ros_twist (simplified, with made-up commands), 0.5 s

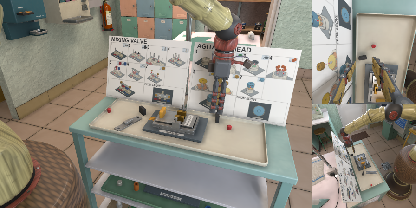R 679 -277 80, 0 0 -100, -97 -25 0, 55. Camera -83 -461 494, 76 44 -48, 50 -86 -1

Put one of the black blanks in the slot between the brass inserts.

twist: {linear: {x: 0.010, y: -0.010, z: -0.027}, angular: {x: 0.00, y: 0.00, z: 0.17}}
gripper: {position: 0.055}
